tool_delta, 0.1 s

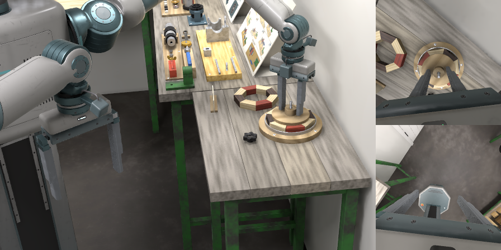R -244 680 957, 0 100 0, -81 0 -59, 128. L 263 892 1576, 0 100 0, 76 0 -65, 51. Base. Camera 1760, -3 51 86, 100 6 0

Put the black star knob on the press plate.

R500500500500500500500 L500500478500500500506 B500500500
